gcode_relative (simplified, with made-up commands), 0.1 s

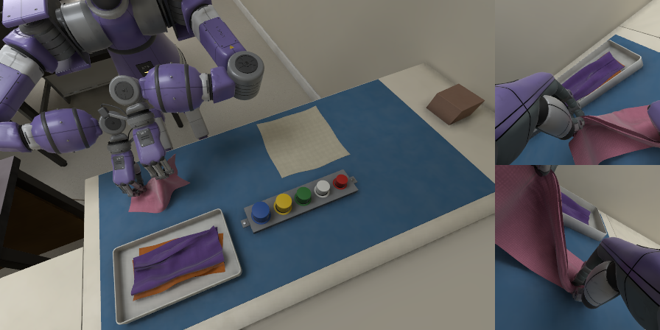R 399 -137 17, 10 3 -100, 95 -30 8, 0, tips 10 43 123, 19 53 126, 4 58 124, -13 50 121. L 447 -35 132, 4 1 -100, -100 2 -4, 0, tips 17 -50 121, 21 -63 125, 4 -59 124, -12 -58 122. Base. Camera 867 122 674, -53 12 -84, 35 93 -9

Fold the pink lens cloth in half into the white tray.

T1 G91 G1 X0.2 Y-1.2 Z0.6
